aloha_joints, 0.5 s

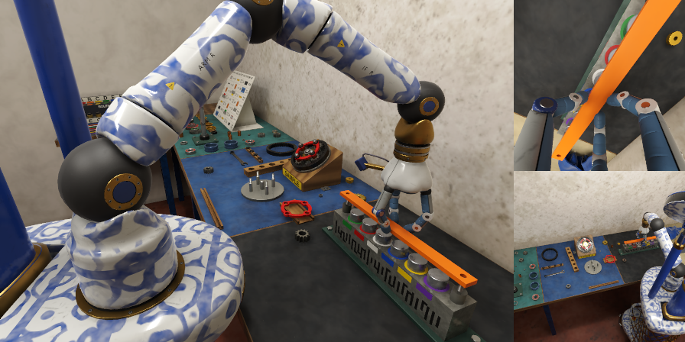R joints -45 48 -40 89 33 57 -25, 548 157 137, -2 -3 -100, 94 34 -3, 29, tips 0 -27 146, 17 11 145, -17 10 145. Torso joints 578. Base. Camera 262 -371 509, 0 91 -41, 100 -2 -4
[-0.780, 0.835, -0.696, 1.553, 0.573, 1.000, -0.432, 0.20, 0.000, -0.027, 0.146, 0.017, 0.011, 0.145, -0.017, 0.010, 0.145, 0.578, 0.000, 0.000, 0.000]

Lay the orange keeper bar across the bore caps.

[-0.774, 0.842, -0.691, 1.552, 0.578, 0.992, -0.432, 0.09, 0.000, -0.015, 0.141, 0.017, 0.004, 0.143, -0.017, 0.003, 0.143, 0.578, 0.000, 0.000, 0.000]
